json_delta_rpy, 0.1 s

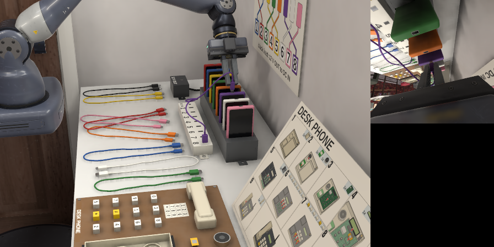R 666 -146 981, 0 -62 -78, 100 -1 1, 11. Base. Camera 312 -1496 1535, 14 88 -44, 99 -17 -1

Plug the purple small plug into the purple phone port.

{"arm": {"position": {"x": 0.3, "y": 0.0, "z": 1.1}, "grip": 0.00}}
